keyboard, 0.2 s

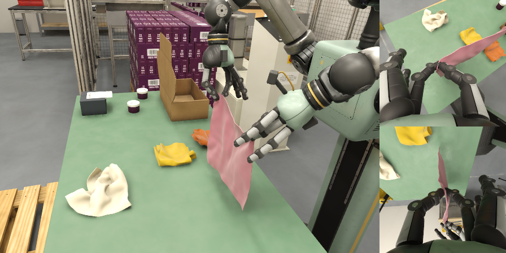R 98 314 771, 6 97 -25, 97 0 25, 0, tips 0 -5 143, 23 77 145, 0 7 148, -23 78 145. L 159 317 560, -66 71 24, 34 -1 94, 0, tips 0 1 142, 23 -77 145, 0 -9 149, -23 -78 145. Base. Camera 587, 2 48 88, 100 -4 0

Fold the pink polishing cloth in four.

R> a9 f11 s5 L> a9 f11 s5
